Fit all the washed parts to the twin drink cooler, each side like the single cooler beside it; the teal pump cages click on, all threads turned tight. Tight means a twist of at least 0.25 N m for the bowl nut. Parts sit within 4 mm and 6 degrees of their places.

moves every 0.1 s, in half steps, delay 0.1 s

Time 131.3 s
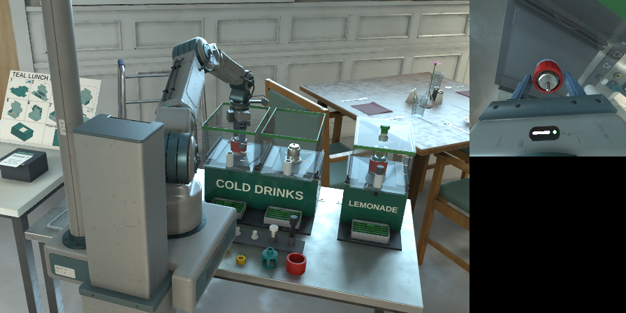C524 R508677662500600499543499410066e472582590

R500500500500384500500
R500498500500384500500
R500498500499384502500
R500500500499384502500e522496494
R502500501499384502500
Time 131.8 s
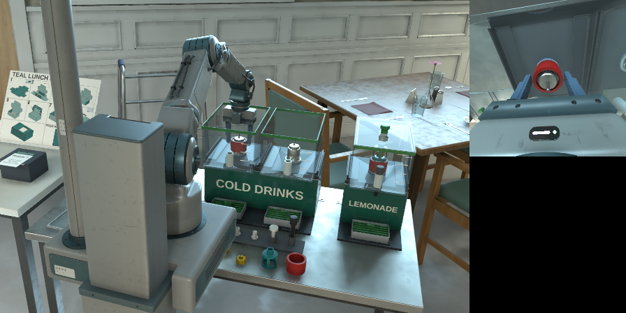C524 R508677662501600499599499490066e479580588

R498500499499384502500
R500498500499384502500
R501498498500384500500
R500498500502384501500
R500500500499384502500
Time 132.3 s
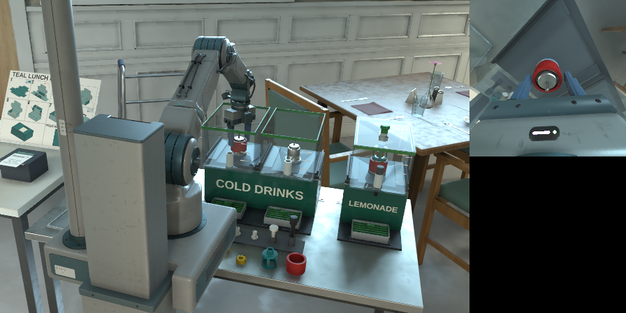C524 R508677662501600499561500579066e486579586

R502500501499384502500
R500500500499384502500
R498498499499384502500
R501500498500392500500
R502500501500430500500
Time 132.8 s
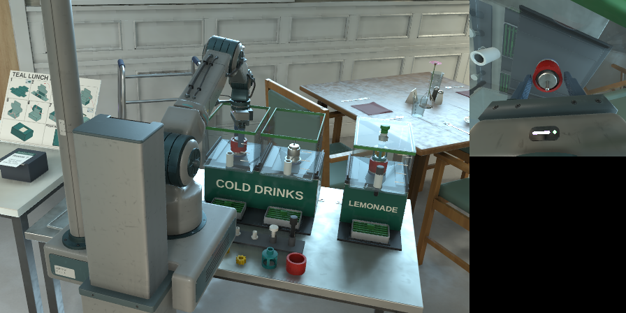C524 R508677662501600498466502594066e493580585

R500500500
R500500500500496500500
R500500500500500500460
R500500500500500500460
R500500500502500501460
